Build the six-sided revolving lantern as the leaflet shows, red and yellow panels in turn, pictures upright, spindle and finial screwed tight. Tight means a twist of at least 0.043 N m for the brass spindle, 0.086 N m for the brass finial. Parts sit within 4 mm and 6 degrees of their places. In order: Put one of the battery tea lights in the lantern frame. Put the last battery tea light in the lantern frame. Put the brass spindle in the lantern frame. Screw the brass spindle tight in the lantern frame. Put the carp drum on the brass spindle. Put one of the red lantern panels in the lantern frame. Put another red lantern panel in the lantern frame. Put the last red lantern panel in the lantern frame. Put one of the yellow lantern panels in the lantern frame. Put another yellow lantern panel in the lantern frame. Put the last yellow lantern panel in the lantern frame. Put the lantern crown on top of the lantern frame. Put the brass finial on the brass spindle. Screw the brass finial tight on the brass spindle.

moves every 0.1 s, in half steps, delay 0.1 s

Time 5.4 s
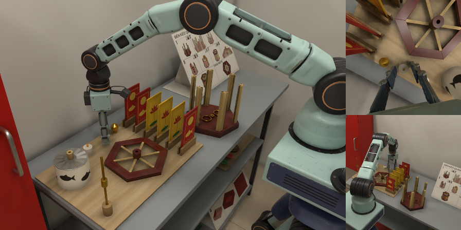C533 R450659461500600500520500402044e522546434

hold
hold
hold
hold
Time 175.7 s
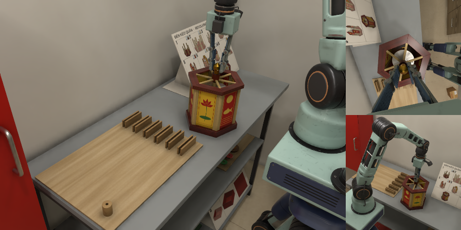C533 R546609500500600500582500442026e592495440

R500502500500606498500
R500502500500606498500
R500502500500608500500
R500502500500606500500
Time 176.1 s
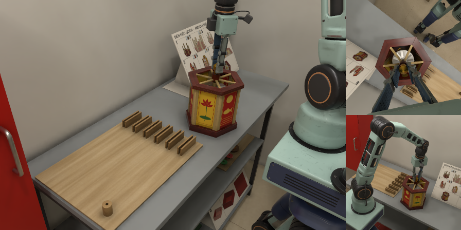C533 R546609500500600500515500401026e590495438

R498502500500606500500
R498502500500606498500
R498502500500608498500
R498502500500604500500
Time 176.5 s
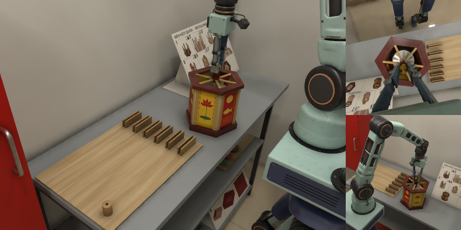C533 R546609499500600500431500427026e587494436

R500504500500606500500
R498504502500608500500
R498504502500608498500
R498504502500606498500
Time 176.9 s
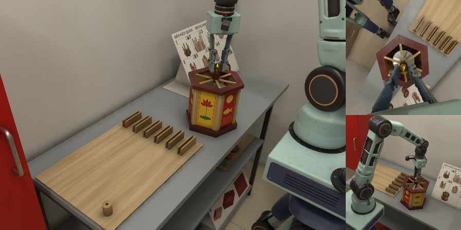C533 R546609499500600500400500499026e585494435

R500504502500606498500
R500506502500606500500
R500506502500606498500e496500501
R500506502500604498500
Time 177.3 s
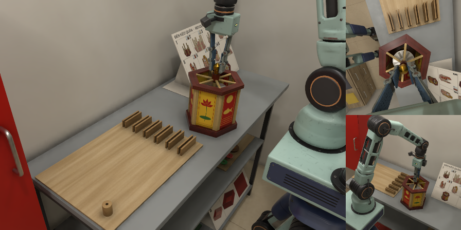C533 R545609499500600500430500572026e584494434

R500506502500606498500
R500506502500606498500
R500506502500606500500
R500506502500608500500
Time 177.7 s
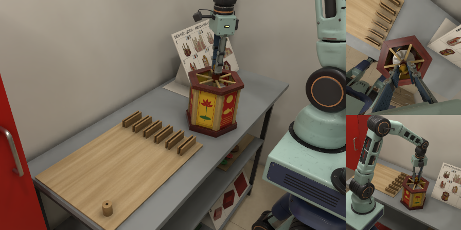C533 R545609499501600500493500600026e582495433

R500506502500606498500
R500506502500602498500
R500506502500588500500
R500506502500570500500
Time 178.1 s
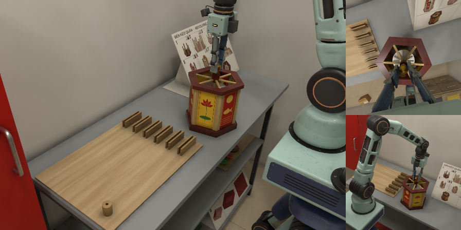C533 R546609500500600500565500576026e580495432

R500506502500552500500e481504493
R500506500500538500500e458508481
R500506500500532498500e440512472
R500506502500532498500e430520468
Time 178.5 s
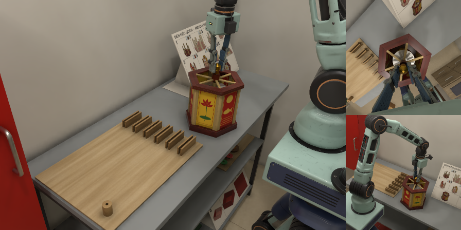C533 R546609500500600499588501547026e576495430

R500506502500540498500e411532461
R500504502500548498500e390548456
R498502502500542498500e397552461
hold
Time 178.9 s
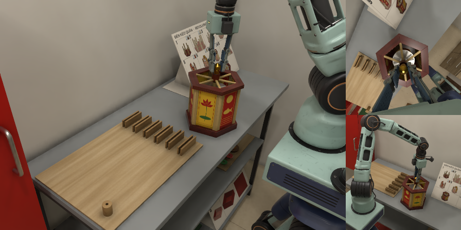C533 R546609500500600499598500518026e558502422

R498502502
hold
hold
R498502502502500500515
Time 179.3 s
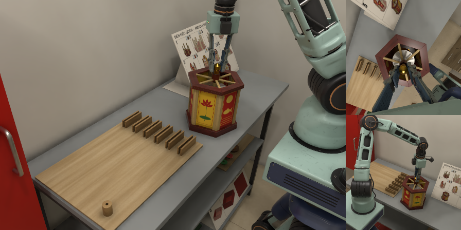C533 R546609500500600499599500513026e551505419

R498502502502500500512
R498502500500500500500
hold
R500500500500480500500e488508498
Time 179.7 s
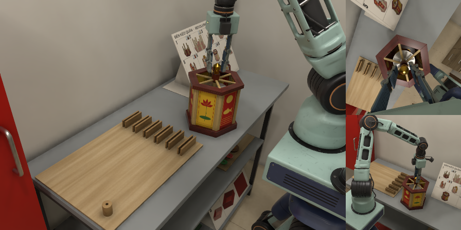C533 R545610500500600500599500513038e551505419

R500498500500440500500e498500500
R500498500500408500500
R502496500500398500500
R502496500500396500500
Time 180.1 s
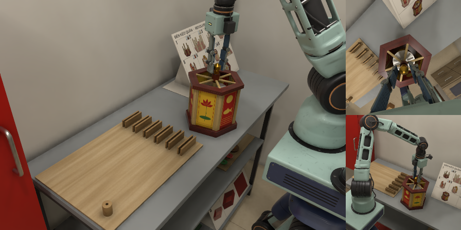C533 R546609500501600499581500559038e552504419

R498498498500396500500
R498498498500396502500
R500498500500398502500
R502500500500418500482
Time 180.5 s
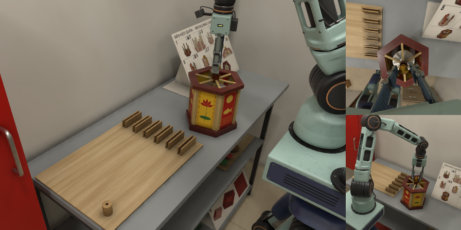C533 R545609500500600500515500599038e562499423

R500500500500458500500
hold
hold
hold
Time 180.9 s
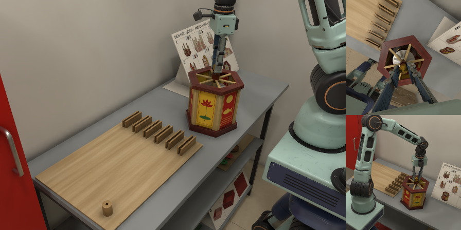C533 R546609499501600500486500599026e565498424

hold
R500500502500502500493
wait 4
R500504502500520500504
R500506502500538500500
R500508502500544500500
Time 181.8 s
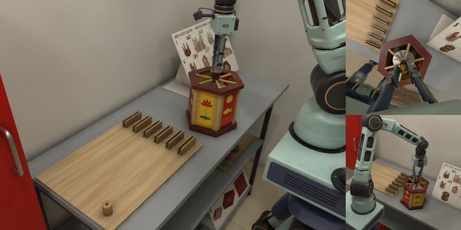C533 R546609499501600499495501600026e565498424

R500508502502542500500
R500506502500528500500
R500506502500512498500
hold
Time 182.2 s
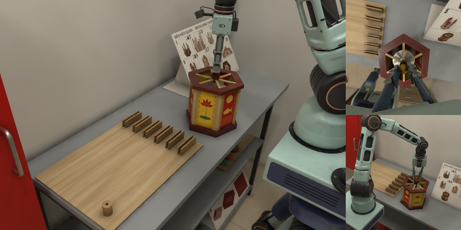C533 R546609499500600500518500598026e563499423

hold
R500500502500500500500
hold
hold
hold
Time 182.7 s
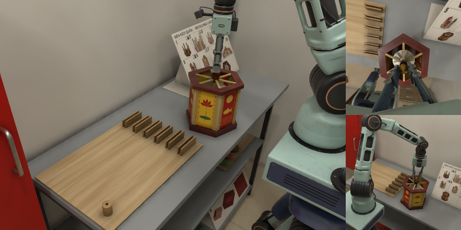C533 R546609499501600500518500598026e563499423

R500500500
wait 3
R500500500500500500515
R500500500500500500514
hold
hold
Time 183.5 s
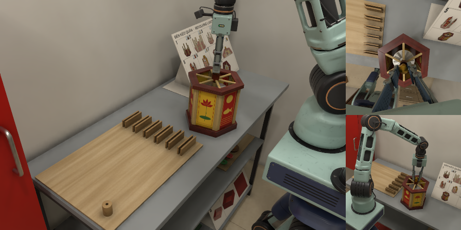C533 R546609499501600500518500598038e563499423

hold
hold
R500488502500502500500
R500470502500500500540
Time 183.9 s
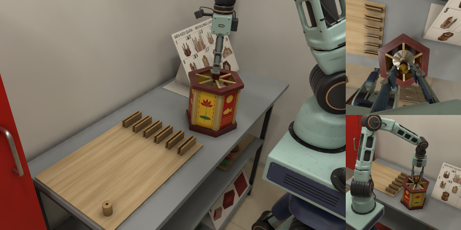C533 R545608500501600500518500598040e563499423

R500444498500486500540
R503426492500468500540
R514420476500450502540
R525428457498440500540
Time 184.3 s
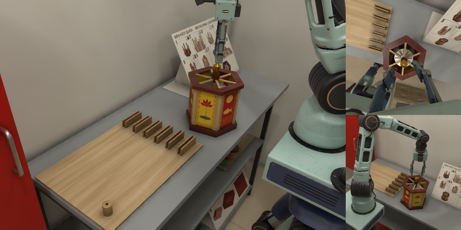C533 R547593497500600500496500600076e575494419

R538446441498436500540
R541466432498438500540
R539478435498450500534
R533484447498464500500
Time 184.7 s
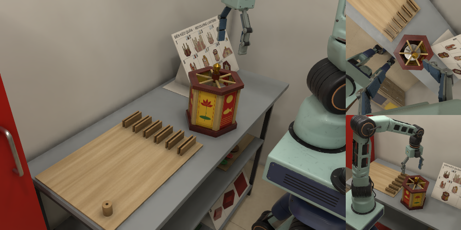C533 R554584486500600501457499590125e597489416

R524490461498478498500
R516496476498488498500
R506498489
R501500496
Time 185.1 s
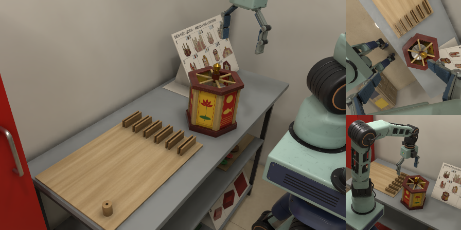C533 R559582479500600501444499583138e616490416

hold
hold
hold
hold
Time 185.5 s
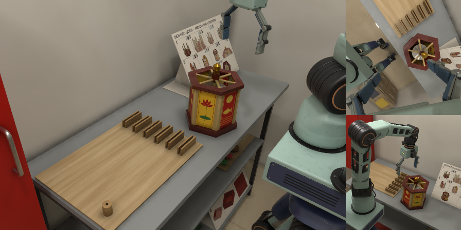C533 R559582478501600500444500583138e616490416

hold
hold
hold
hold
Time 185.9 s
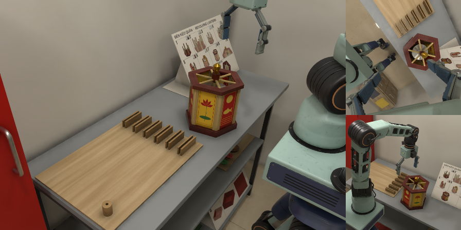C533 R559582478501600500444500583138e616490416

hold
hold
hold
hold
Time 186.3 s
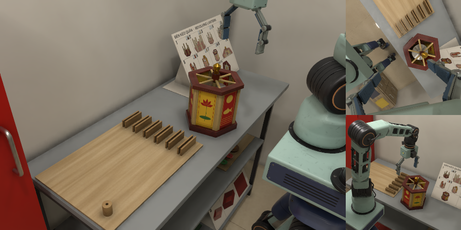C533 R559582478501600500444500583138e616490416

done
